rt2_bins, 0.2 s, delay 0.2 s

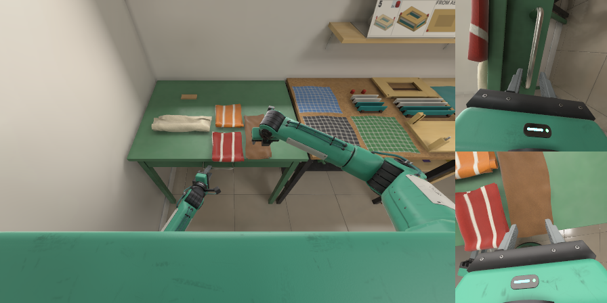R 623 -157 868, 34 -1 -94, -1 -100 1, 60. L 560 94 702, 88 -25 -40, -42 0 -91, 36. Base. Head 0 55. Camera 126 -1 1506, 57 0 -82, 0 -100 0

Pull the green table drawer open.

0 128 128 128 128 128 128 116 131 127 127 128 128 128 171 128 128 128 128 128
